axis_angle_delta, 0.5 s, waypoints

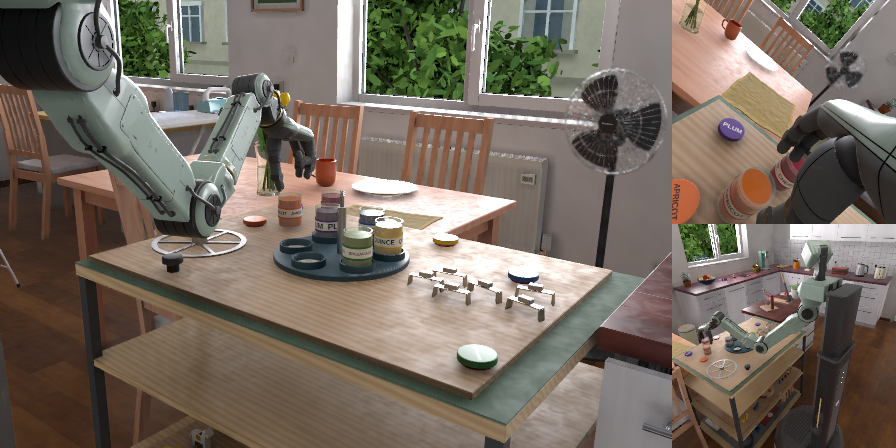R 763 302 134, 15 2 -99, 97 16 15, 71, tips 19 11 149, 31 101 150, 8 101 150, -13 48 80. Base. Camera -305 -811 457, 71 65 -27, 67 -74 1

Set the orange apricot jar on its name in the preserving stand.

position: 0.4 1.2 -0.8; rotation: 0.34 -0.38 0.86 2.4; gripper: 7.1; thumb: 0.0 0.0 0.0; index: 0.0 0.0 0.0; middle: 0.0 0.0 0.0; ring: 0.0 0.0 -0.1
base: 0.0 0.0 0.0
